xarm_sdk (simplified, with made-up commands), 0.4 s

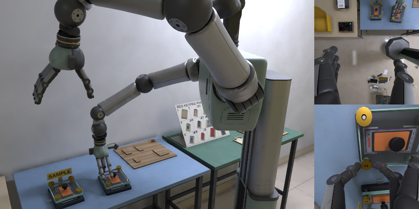R 605 -244 845, 0 -1 -100, -47 88 -1, 23, tips 0 -22 144, 23 99 132, 0 19 146, -23 101 131. L 592 259 1387, 20 -17 -97, -87 -49 -9, 126, tips 0 76 145, 23 -74 147, 0 -74 147, -23 -74 147. Base. Camera 337 1012 1588, -2 -96 -29, -100 1 1
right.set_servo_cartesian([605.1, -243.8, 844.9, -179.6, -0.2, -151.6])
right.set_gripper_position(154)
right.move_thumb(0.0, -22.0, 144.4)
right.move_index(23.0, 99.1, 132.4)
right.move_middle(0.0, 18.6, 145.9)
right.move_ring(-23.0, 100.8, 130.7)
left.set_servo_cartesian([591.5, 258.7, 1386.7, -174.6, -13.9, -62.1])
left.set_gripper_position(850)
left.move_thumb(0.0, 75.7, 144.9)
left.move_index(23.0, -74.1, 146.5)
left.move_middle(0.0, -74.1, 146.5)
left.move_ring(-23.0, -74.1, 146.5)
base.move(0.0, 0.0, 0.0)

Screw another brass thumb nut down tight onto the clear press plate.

right.set_servo_cartesian([605.1, -243.7, 844.7, -179.7, -0.3, -170.2])
right.set_gripper_position(46)
right.move_thumb(0.0, -12.5, 141.5)
right.move_index(23.0, 89.1, 139.5)
right.move_middle(0.0, 6.6, 141.9)
right.move_ring(-23.0, 90.6, 139.0)
left.set_servo_cartesian([591.5, 258.5, 1386.7, -174.6, -13.8, -62.1])
